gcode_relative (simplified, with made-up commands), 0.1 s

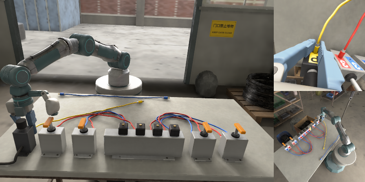R 699 -310 850, -1 8 -100, 0 100 8, 12. Base. Camera 1413 101 1369, -91 2 -40, 0 100 4

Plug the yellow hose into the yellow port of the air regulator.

G91 G1 X-0.6 Y0.1 Z0.0 A0.0 B0.0 C0.0 S0.0
